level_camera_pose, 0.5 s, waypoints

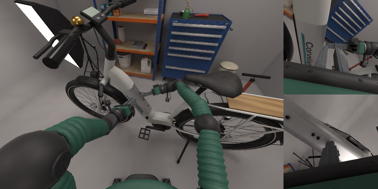R 9 576 583, -85 50 13, -43 -54 -73, 0. L -58 511 472, 43 27 86, 85 -44 -29, 18. Base. Head 0 44. Camera 1236, 0 70 72, 100 0 0
R502644396415550513457446427000 L486628368543527586585456471018 B500500500 E500500

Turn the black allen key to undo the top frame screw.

R500635402419543541441449437000 E499500
